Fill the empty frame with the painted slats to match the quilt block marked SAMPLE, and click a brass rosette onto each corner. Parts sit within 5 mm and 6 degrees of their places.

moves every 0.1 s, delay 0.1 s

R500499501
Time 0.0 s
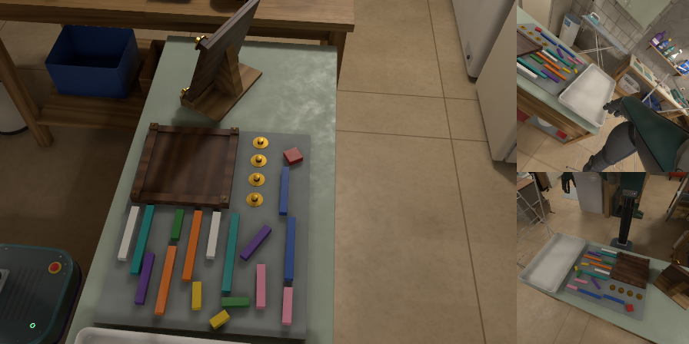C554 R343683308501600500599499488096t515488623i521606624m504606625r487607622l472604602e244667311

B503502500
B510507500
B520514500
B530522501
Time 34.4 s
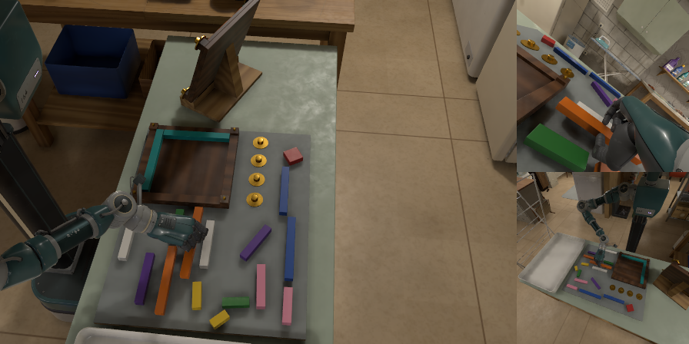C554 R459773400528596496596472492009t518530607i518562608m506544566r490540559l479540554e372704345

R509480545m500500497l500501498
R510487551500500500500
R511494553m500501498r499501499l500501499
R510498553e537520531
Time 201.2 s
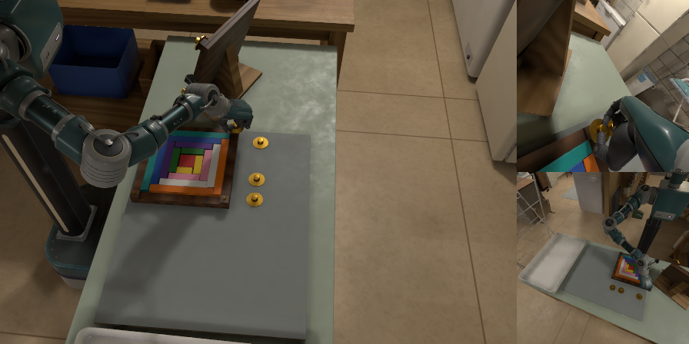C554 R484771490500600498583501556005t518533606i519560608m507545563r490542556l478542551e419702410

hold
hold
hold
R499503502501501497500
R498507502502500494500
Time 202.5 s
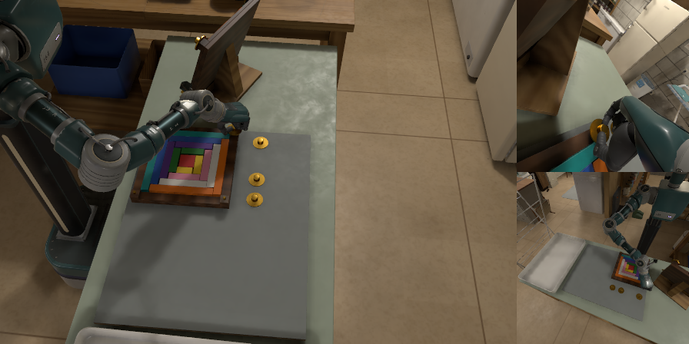C554 R484775491507600501582494557005t518533606i519560608m507545563r490542556l478542551e418706410

R499510501
R499509501
hold
hold
R499502501
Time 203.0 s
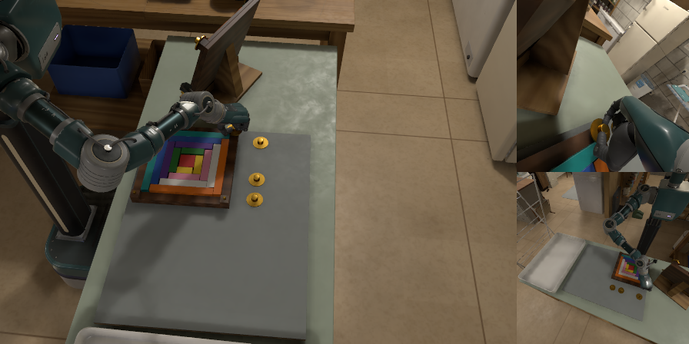C554 R484776491507600501582494557005t518533605i519560607m507545563r490542556l478542551e418706410

R498496501
R499495501
hold
hold
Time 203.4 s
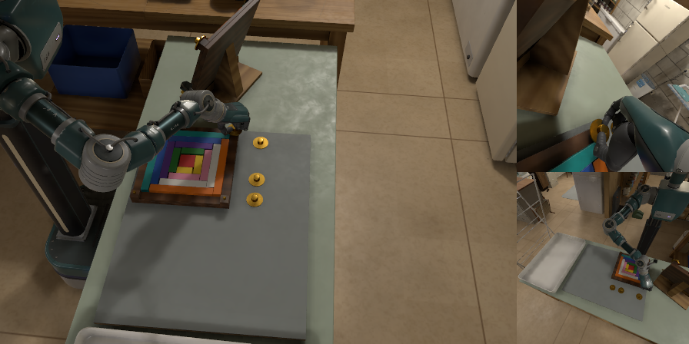C554 R484775491506600500582495558005t518532606i519560608m507545563r490542556l478542551e418706410

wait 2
R499499502t500502499i500496498
Rt500500499i500499500
Rt500499500i500501500
R499499501t500498500i500502500
Rt500497500i500503499
Rt500497500i500503500
Rt500496500i500505500m500499504r500499504l500499501
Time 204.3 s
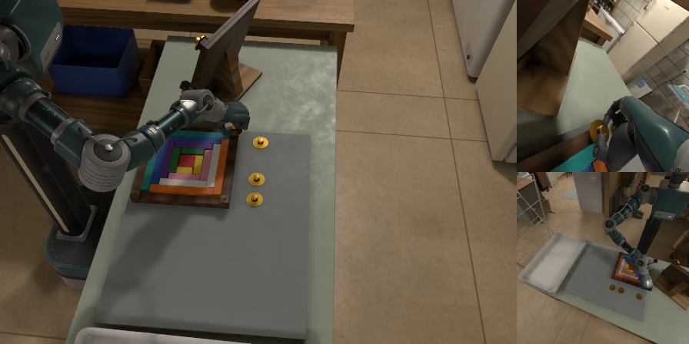C554 R484774491507600501582494558009t518530607i518563608m507545563r490542556l478542551e418705410

Rt500498500i499504500m500498507l500498505
Rm500499508r500497504l500499504
R499496501m500500506r500499505l500499503
R499490501m499500505l500500502
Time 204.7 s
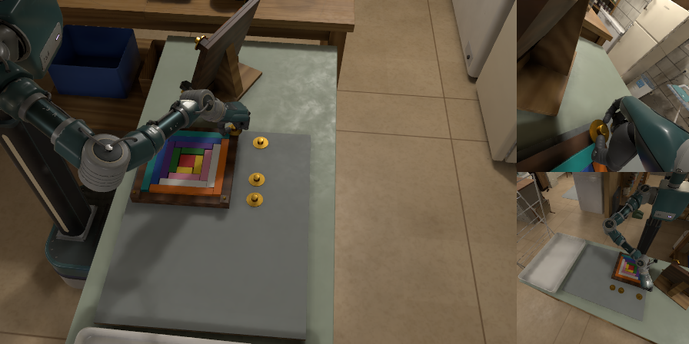C554 R484774491507600500582494557013t518527607i517567608m507543570r490540561l478540555e418705410

R505487494499500501500r500501503
R516490480499500502500r500500502l501500502
R529498475499500503500r500500502
R537506482499500503500l500500502
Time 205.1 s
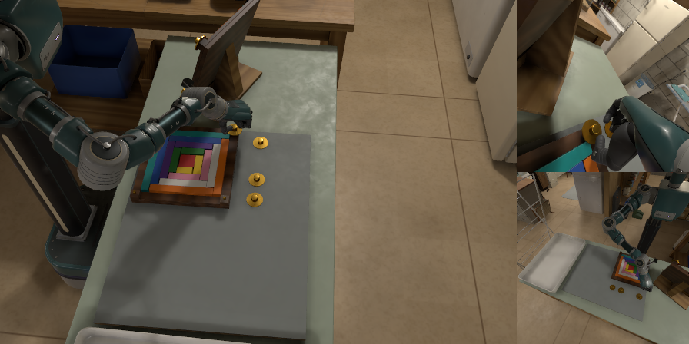C554 R488770486505600500582496557013t518527607i517567608m506543574r490540565l478540557e418701409

R537514496499500503500l500500501e517499526
R531518505499500502500l500500501
R520516507
R508509504l501499501
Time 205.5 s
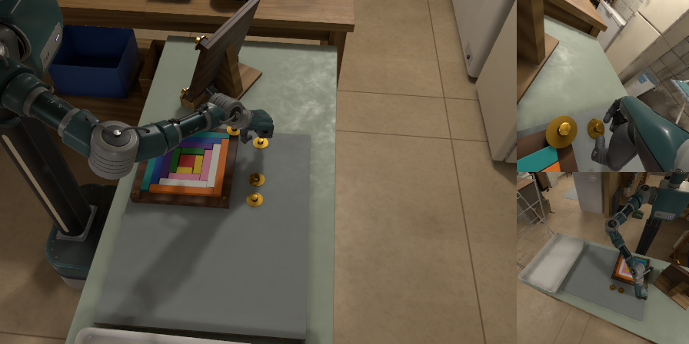C554 R502776484501600499582500558013t518527607i517567608m506543574r490540566l478540559e424702419

hold
hold
hold
R499510501t500503500i500497500
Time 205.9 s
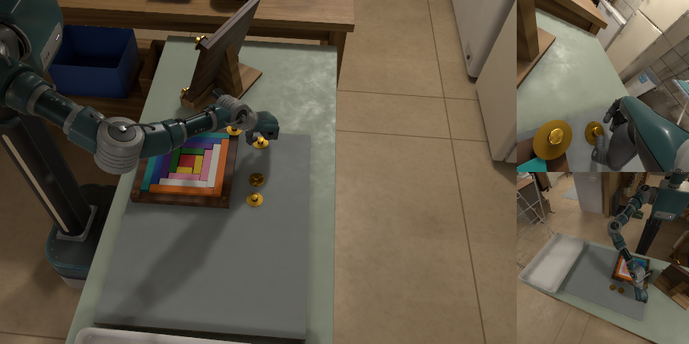C554 R503777484501600499582500558013t518527607i517567608m506543574r490540566l479539560e424703419

R499518501t500505500i501495500
R499516501i501495500
R499506502500500500500i501495500
Rt500498500i501495500
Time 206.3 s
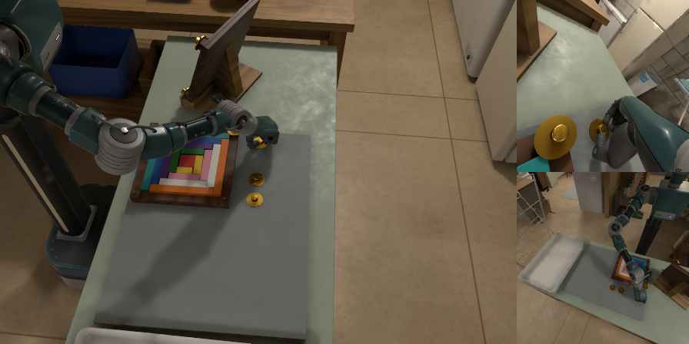C554 R504783484501600499582500557006t518531607i518562608m506543574r490540566l479539560e424706421

Rt500496500i500495500
Rt500499499i500498498
Rt500504498i500498498m500500498r500501498l500501498
Rt501507498i501496497m501500497r500500497l500500497
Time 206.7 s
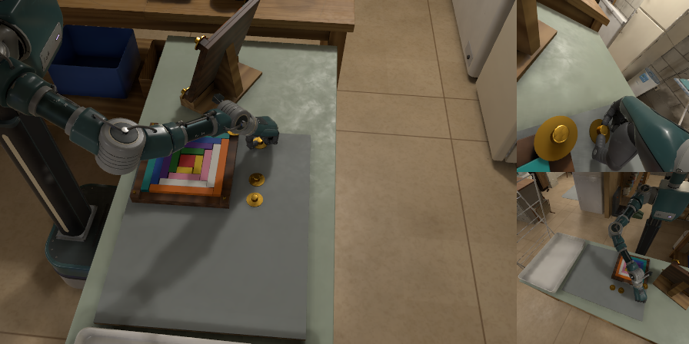C554 R503783484501600499582500557007t517530606i518559607m506543573r490540566l479539559e424706421

Rl501500497
Rt500505498i501493497m500500497r500500497l501500497
Rm500500497r500500497
Rm500500497l500500498
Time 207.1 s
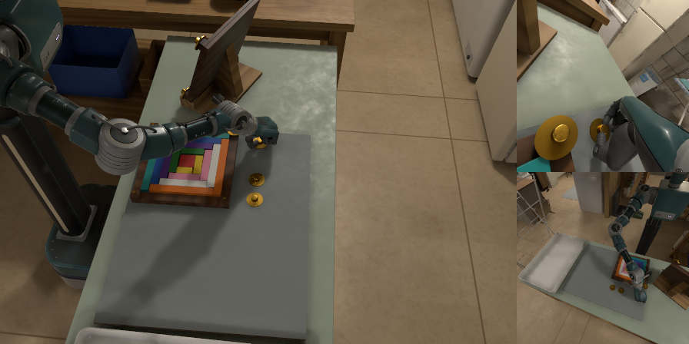C554 R503783484501600499582500557005t518532606i518560608m506543570r490540562l479539556e424706421

R500492501i501493497m500500497r500500497l500500498
R500480501
R492469498500498500500m500500497r500501497l500501498
R479465495500495500500e493479475
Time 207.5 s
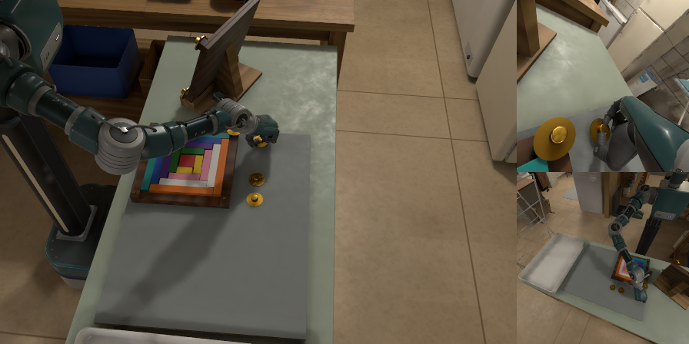C554 R504778484501600499582500558004t517532606i518560608m506543567r490540559l479540553e424703419

R464469491500492500500e487479467
R453476491500489500500m500501498r499501499l500501499
R446486492500488501500
R444494495500488501500
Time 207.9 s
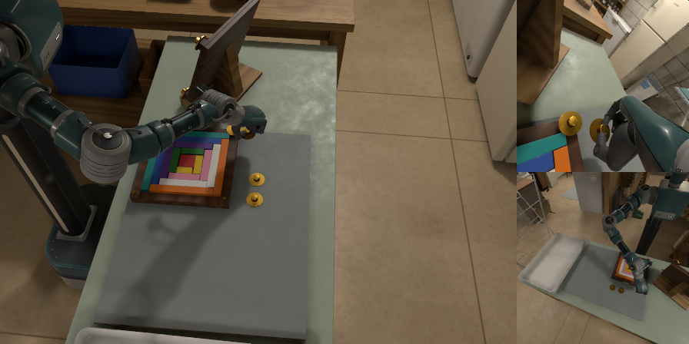C554 R489767481502600499574500567005t517532606i518560608m506544564r490541557l479541552e416696404

R444499498500488501500m500501499r500501499l500501499
R445501501499487501500e480497478
R446501505499487501500e483496482
R447500508500487501500e486498487
